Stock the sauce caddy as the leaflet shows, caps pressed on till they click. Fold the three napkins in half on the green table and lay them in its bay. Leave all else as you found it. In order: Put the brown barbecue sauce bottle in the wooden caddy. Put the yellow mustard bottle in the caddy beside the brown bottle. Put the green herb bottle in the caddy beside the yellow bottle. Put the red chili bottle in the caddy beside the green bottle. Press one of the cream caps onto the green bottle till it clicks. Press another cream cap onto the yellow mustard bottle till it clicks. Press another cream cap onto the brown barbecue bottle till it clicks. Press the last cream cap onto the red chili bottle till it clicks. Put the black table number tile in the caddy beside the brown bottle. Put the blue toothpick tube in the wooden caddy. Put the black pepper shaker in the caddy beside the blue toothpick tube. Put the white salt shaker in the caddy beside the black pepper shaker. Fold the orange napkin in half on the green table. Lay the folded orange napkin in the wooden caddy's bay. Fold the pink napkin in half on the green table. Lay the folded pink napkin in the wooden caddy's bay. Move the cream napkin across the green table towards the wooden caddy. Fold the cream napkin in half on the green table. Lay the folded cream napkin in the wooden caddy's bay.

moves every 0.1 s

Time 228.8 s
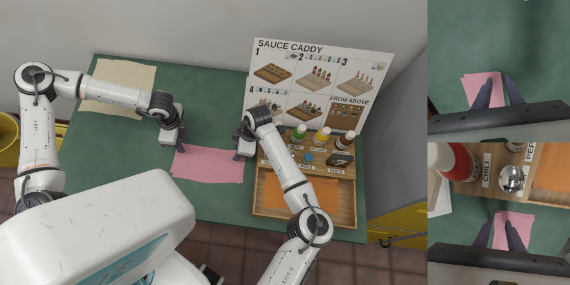C567 R520753348487599502486500401036e554685275 L474753355514599498513500599036e392665358

L500500502
L500500501
hold
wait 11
R500501500
R500504502 L500503501
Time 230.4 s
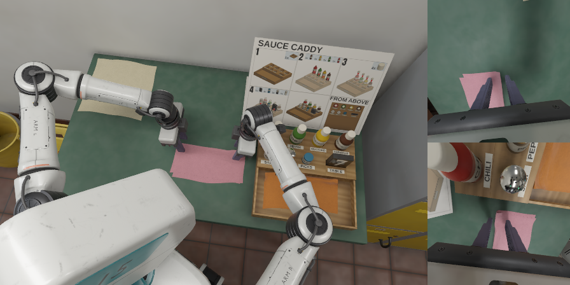C567 R520753348487599502486500401036e554685276 L474753355514599499513500599036e392665358

R500507504 L501506503
R500509503 L501508502
R499509501 L501509501
R499507500 L500507500
R499505500 L500504500
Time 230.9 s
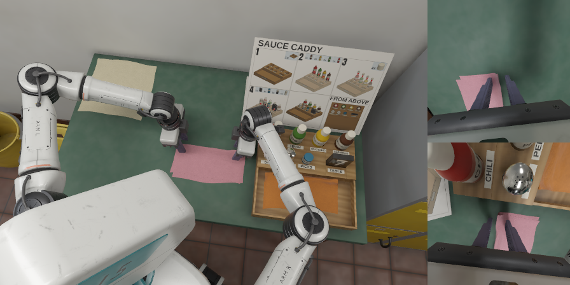C567 R520756349487599502486500401036e552687277 L474756356514599499513500599036e393667358

hold
hold
R499504500 L499503498
L499503497
L499502496
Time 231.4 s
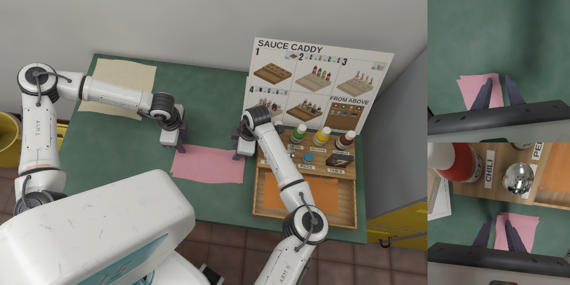C567 R520756349487599502486500401036e552687277 L474756355514599499513500599036e393667358

R499503500 L499502495
L499503495
L498503495
L498503495
L498503495
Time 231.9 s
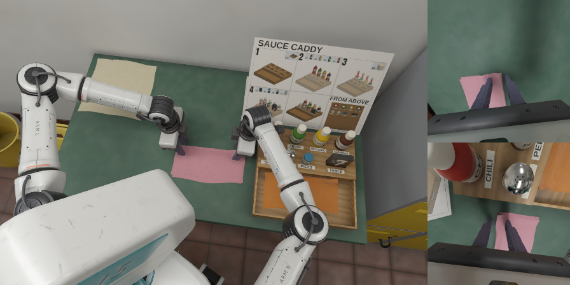C567 R520756349487599502486500401036e552687277 L474756353514599499513499599036e393667358

hold
hold
hold
R499503499500500501495 L499503498500500500495
R499504498 L499503497
R499504497500500501490 L499503496499500500490
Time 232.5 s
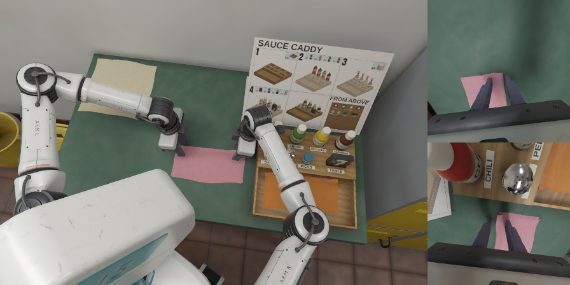C567 R520756349486599502486500401035e553687276 L473756352514599499513499599030e392667358

R499504495 L499503496
R499504496500501500494 L499503497500500500494
R499504496 L499503496
R499504496500500500493 L499503497500500501495
R499504496 L498503496
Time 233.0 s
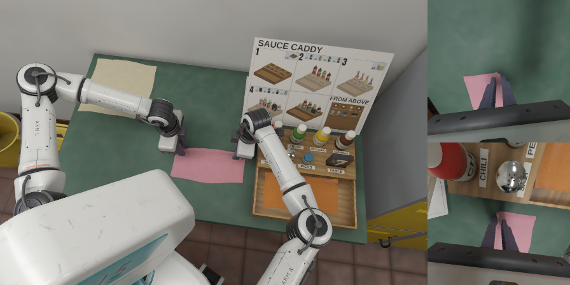C567 R519756347487599502486501401014e554687275 L473756350514599499514500599015e392667358

R500504496500500500495 L499503496500500500495
R499504495 L498503496
R500504494499500500495 L498504496500500500495
R499504494499500501495 L498504495500500501495
R500505494 L498503495499500501500
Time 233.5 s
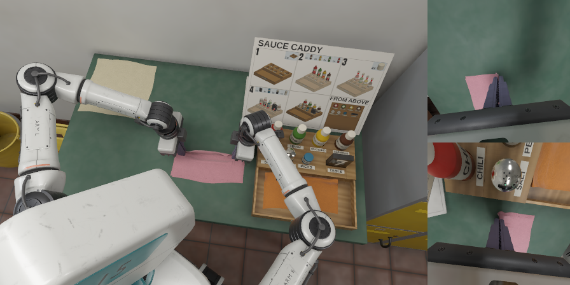C567 R519756346486599503486502401002e556687274 L473756349514599499514499599003e392667358

L498503495
hold
hold
hold
R500500494498499500500 L498499496499499500500
R500494492498498500500 L498494494499498500500
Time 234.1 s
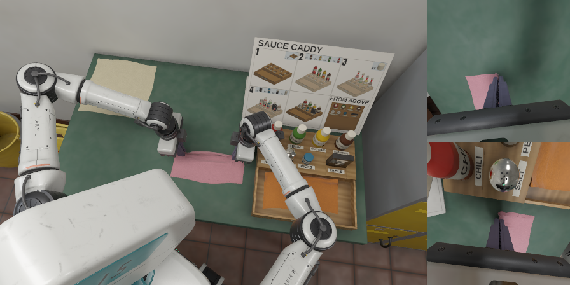C567 R519756345486599503487501401002e557687273 L473756348514599499513499599003e392667358

R500488494499497500500 L498487494499497501500
R500484495499497500500 L498484495499497501500
R500483494499498500500 L499483495500498500500
R500482493499498500500 L499483493500498500500
R500482491499498500500 L499483491499498500500
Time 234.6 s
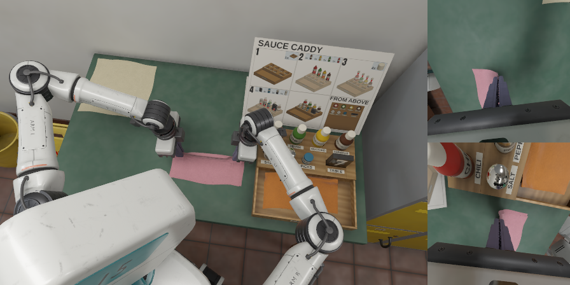C567 R519747341486599501491499400002e559683272 L472747345514599499508500600003e390663357

R499482489499498500500 L498483490499498501500
R499481488 L498482489
R499481487 L499481487
R499482486 L499481486500500500500
R499482486 L499482485e502487497
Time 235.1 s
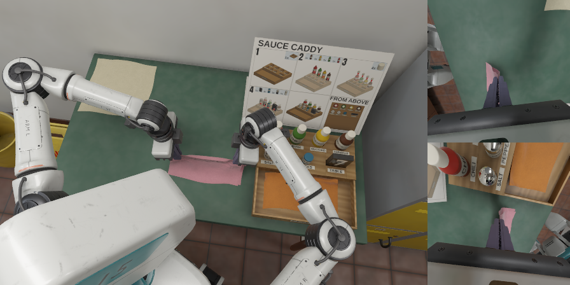C567 R518737334486599500493499400002e563679268 L471737338514599498507501600003e390659356

R499481486 L499482486
R501480485 L500481485
R503480485 L502481485
R506480485 L505481485
R510480485 L510480486500501500500
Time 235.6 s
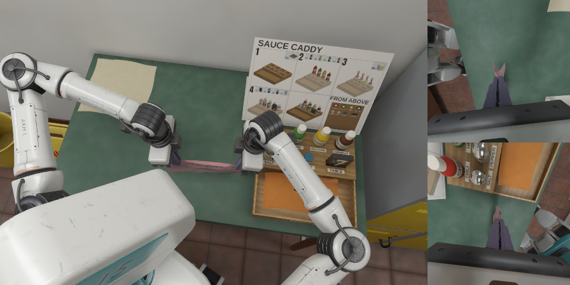C567 R519726326486599500493499400002e568674263 L472726330514599499507501600003e392652355

R513481485499501500500 L514480487
R517481485499502500500 L517480487499502500500
R519482485 L519481487
R521485486500501500500 L522485487500501500500
R525488486 L525489488500501500500
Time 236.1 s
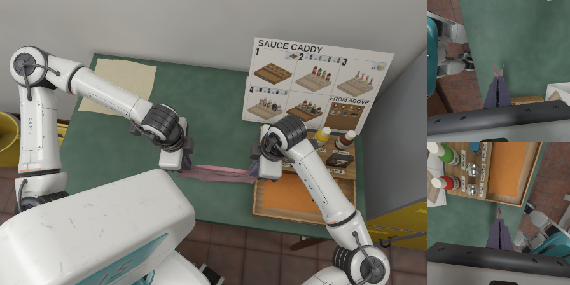C567 R529716318486599500491499400002e574670255 L482716322514599498509501600003e404645354

R528493487500501500500e511489479 L529493489500501500500e531489495
R529498488e510488478 L530497489
R530499489 L530500489
R531500489 L531501490500501500500
R531501490499501499500 L531500491
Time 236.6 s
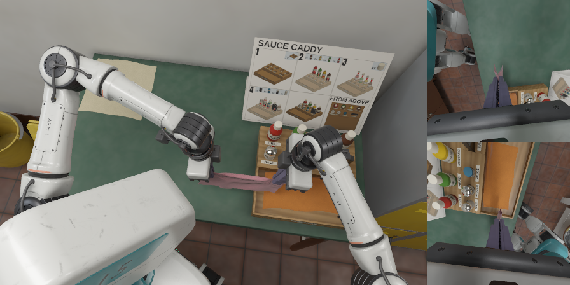C567 R545714311486599500490499401002e579667243 L499714316513599498510501599003e423642351

R531501489 L530500490
R531500489 L530501490
R530500489 L531501490500501499500
R530501489500501500500 L531500490
R531500489 L531500490
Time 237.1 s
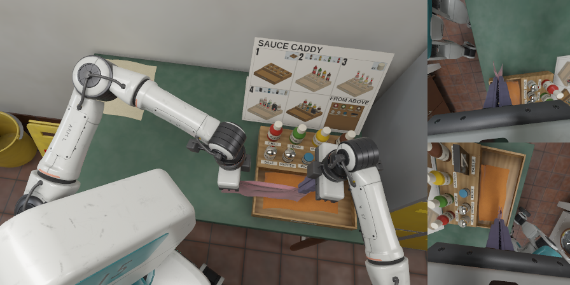C567 R563714305486599500488498401002e582668234 L516714311513599498512501599003e440643345

R531500489 L531501490
R531501490 L531501490
R531501489 L530500490500501499500
R530500489 L530500490
R530500489500501499500 L531500490
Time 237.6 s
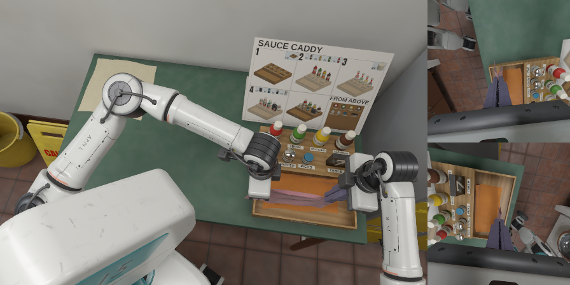C567 R580714299486599500488498401002e584669228 L534714305513599497513501599003e456645336

R530500490 L530501490
R527503490 L527504490
R521508490 L522508491
R512513492 L512512494
R505514495 L504514496
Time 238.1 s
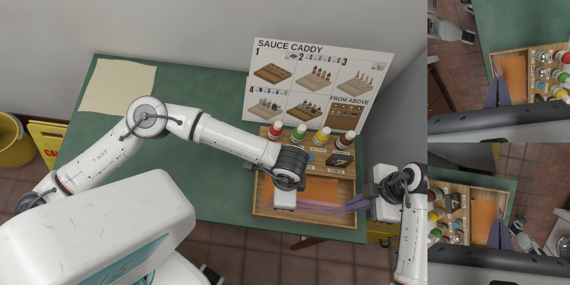C567 R593717294486599500487498401002e584671223 L546718300513599497513501599003e467650326

R500512497 L500513497
R500509498 L500510498
R500505499
L500501499
hold
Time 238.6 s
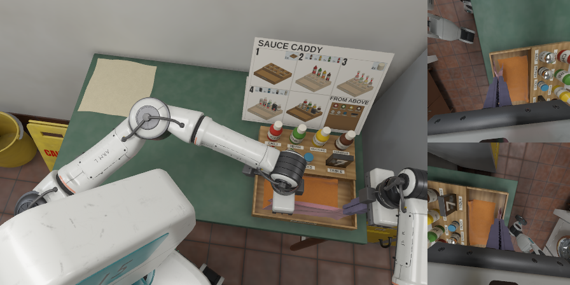C567 R593721293487599500487498401002e585672222 L547722299513599498512501599003e467651327

R500500500
hold
hold
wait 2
R500505500 L500504501
R500510501e500500498 L500509501
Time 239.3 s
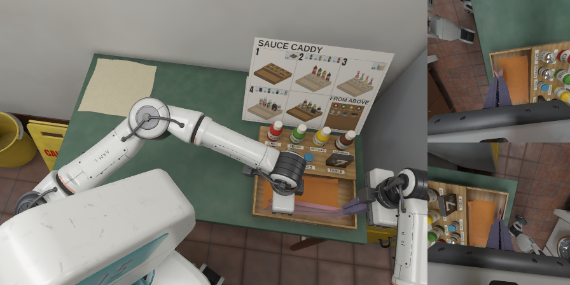C567 R593722293487599500487498401002e585673222 L547723299513599498513501599003e467652327

R501512502 L500513502
R501511505 L500513504
R501512508 L501512508
R501510510 L502510510
R501509511 L502509511
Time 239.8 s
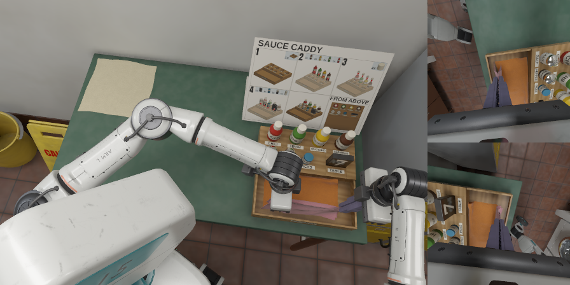C567 R593729296487599500487498401002e584674224 L547729302513599497513501599003e467655328

R502510511 L501509512
R502510511 L501510512
R501510512 L502511511
R502510511 L502511510
R502511510 L502510510
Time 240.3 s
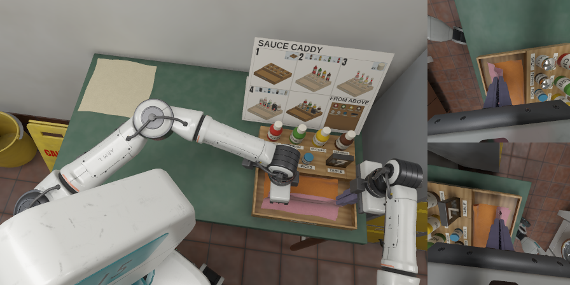C567 R594734302486599500487498401002e583676231 L548735309513599497513501599003e467659330

R502512510 L501511510
R501512510 L501511510
R501511510 L502511510
R501510510 L502511510
R502511510 L501511510
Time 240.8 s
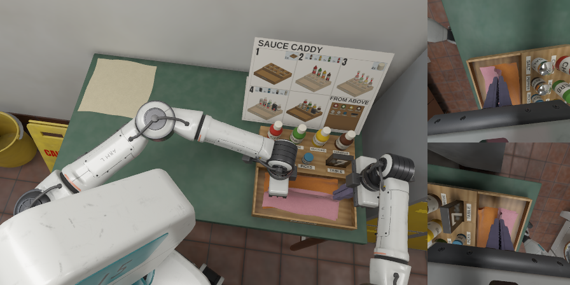C567 R595741308487599500487498401002e582678236 L549741314513599497513501599003e467663331

R502512510 L501511510
R502511509 L502512510
R501511509 L502511510
R501509508 L501509507
R501507506 L500507505
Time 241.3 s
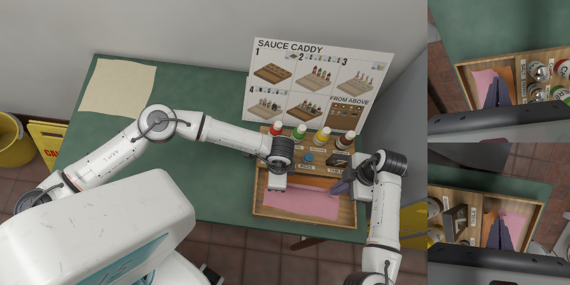C567 R596747313487599500487498401002e580680242 L549747319513599497513501599003e467667332

L500503503
R500501501
L500500500
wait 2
R500501502 L501501502
R501502505500500500516 L501501504500500500515
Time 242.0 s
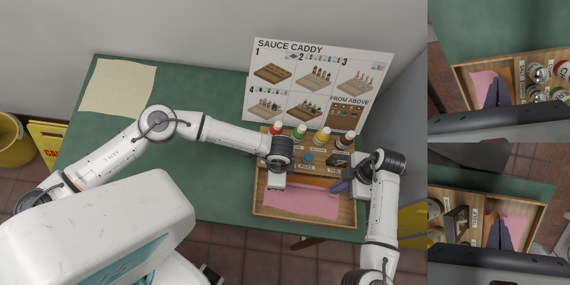C567 R596748314487599500487498401002e579681244 L550748321513599498512501599003e467668332

R501501506 L500501504
R501500505500500500526 L500500504500500500525
R500500504 L501500504
R500499503 L501499503
R501496502 L500496502
